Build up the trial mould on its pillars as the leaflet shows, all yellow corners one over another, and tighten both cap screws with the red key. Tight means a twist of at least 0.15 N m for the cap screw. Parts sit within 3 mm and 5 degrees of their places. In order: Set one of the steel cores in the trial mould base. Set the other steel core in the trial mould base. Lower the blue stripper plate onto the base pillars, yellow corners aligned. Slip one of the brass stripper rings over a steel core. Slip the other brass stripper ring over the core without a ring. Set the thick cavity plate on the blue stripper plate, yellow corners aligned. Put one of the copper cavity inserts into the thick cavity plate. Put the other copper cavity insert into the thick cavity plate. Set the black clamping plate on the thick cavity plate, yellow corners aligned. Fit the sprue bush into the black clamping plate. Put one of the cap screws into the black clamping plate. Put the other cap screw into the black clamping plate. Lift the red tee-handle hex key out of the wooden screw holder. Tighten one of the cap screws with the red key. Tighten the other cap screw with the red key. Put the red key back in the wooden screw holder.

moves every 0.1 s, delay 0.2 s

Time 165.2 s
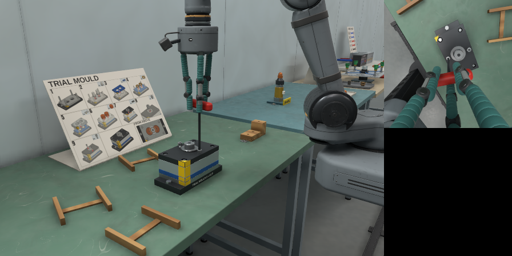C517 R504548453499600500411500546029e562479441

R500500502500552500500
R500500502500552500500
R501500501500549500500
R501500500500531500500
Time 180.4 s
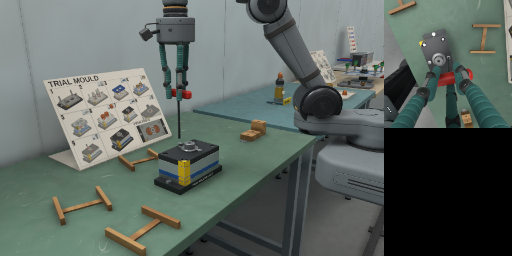C517 R490542463500600500402500522029e546486458

R502500501499447500500
R502500501499446500500
R502500501499446500500
R502500501500446500500
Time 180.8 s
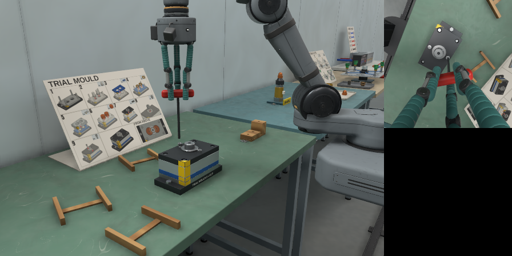C517 R491543463500600499423499436029e547486461

R501500501500447500500
R501499502500447500500
R501500502499446499500
R500500502499446499500
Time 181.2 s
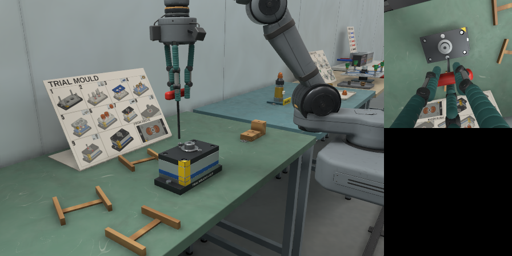C517 R491543463501600499495499400029e547486462

R499500502500446500500
R500500502500446500500
R500500502500446500500
R499500502499447500500
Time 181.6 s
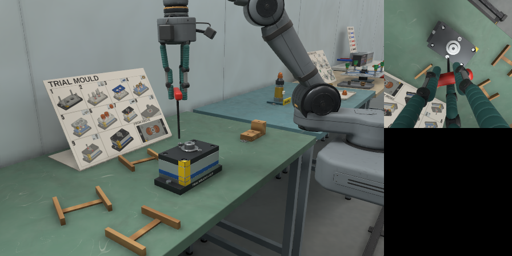C517 R491543464502600500569498428029e546487463

R498500501499450500500
R499500500500469500500
R500500499500489500500
hold
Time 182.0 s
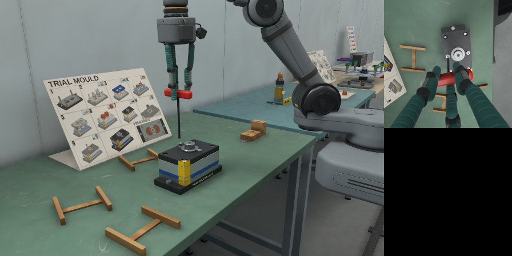C517 R491543465502600500599498490029e545488464

R500500500500500500500
R500501501
R500506502500499500500
R501511503500498500500
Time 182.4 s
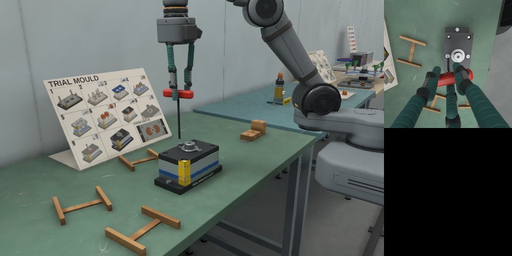C517 R491543465502600501600498509029e545488464

R501510502
R500506500
R500503500
R500503500500503500500
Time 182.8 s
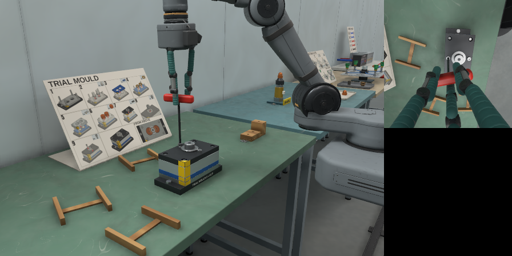C517 R491546466502600501599498510029e547488465

R501502500500522500500
R501501499500543500500
R501501499501552500500
R501501498501554500500
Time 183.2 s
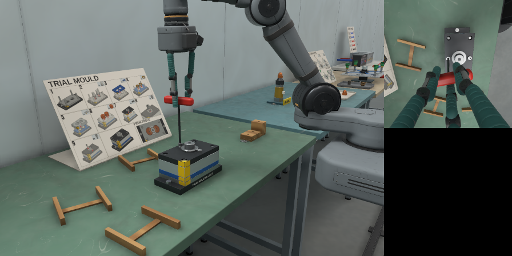C517 R491548466502600500600498496029e547487465

R500501498500554500500
R500501499500554500500
R500501498500554500500
R499501498501553500500
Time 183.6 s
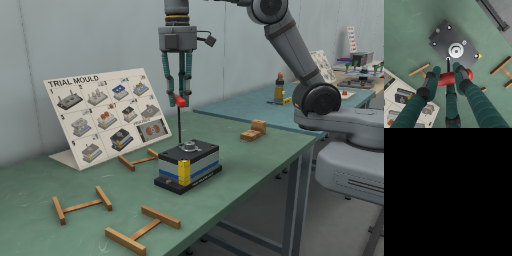C517 R492548465502600500566499425029e548486464

R499501498501553500500
R498501499501554500500e501500500
R498501499500554500500
R498501500500554500500
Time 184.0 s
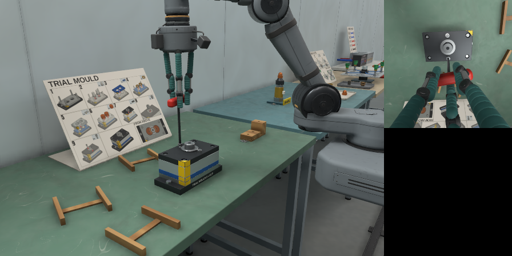C517 R492548464501600499491499400029e548485463

R498501500501554500500
R498501499501554500500
R498501500501554500500
R498501501501554500500
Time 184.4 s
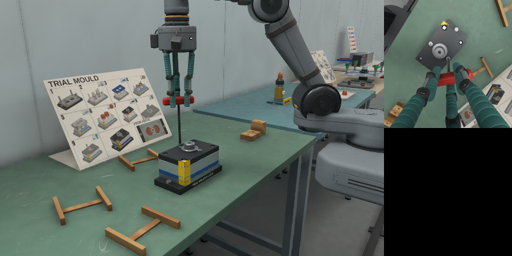C517 R491548464500600499421500439029e548485462

R498501501501554500500
R498501501501554500500
R499501501501553500500
R499501502501553500500
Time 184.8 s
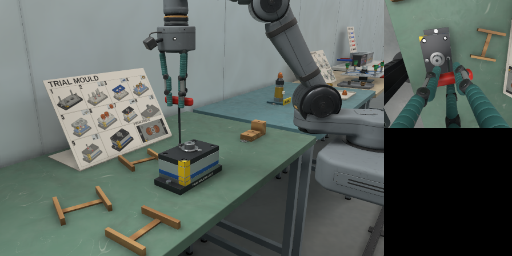C517 R490548464500600499401500516029e548485460

R499501502501554500500
R500501502501554500500
R500501502501554500500
R500501502501554500500
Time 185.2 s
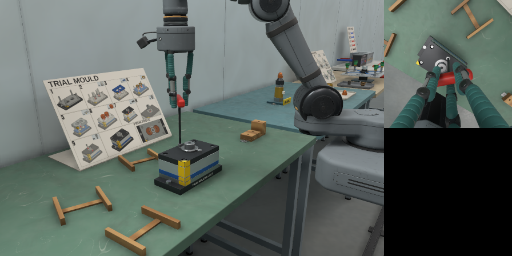C517 R490548465500600500444499583029e547485457

R501501502501554500500
R501499501501550500500
R500490499500531500500
R498482498500507500500
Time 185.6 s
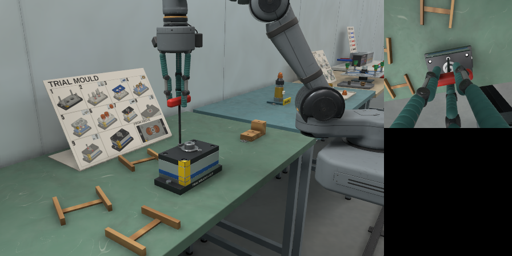C517 R490548465500600501522499597029e547485455

R498486498500478500500
R499496498499457500500
R499500498499448500500
R499500498499447500500
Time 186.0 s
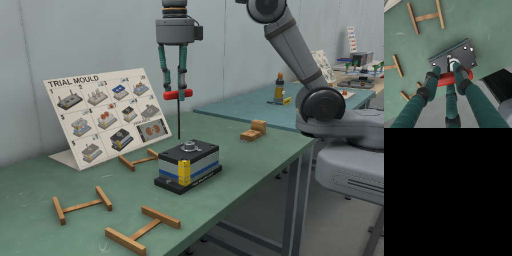C517 R490543465500600501542499591029e545486455

R500499498499447500500
R500500498499446500500
R500500499499447500500
R501500498499447500500
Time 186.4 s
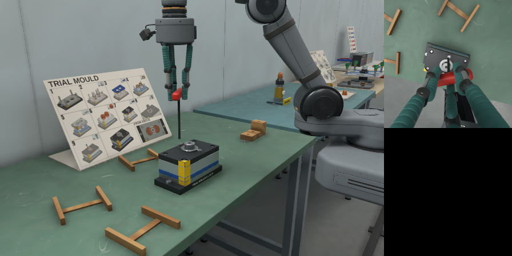C517 R489543464500600501457499590029e545486457

R501500498499446500500
R501499499499446500500
R502499499499447500500
R502500499499447500500
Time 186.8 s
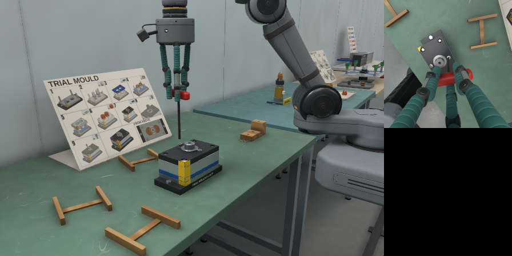C517 R490543463500600500405500530029e546486459

R502500500499446500500
R502500500499446500500
R502500501499446500500
R502500501499446500500
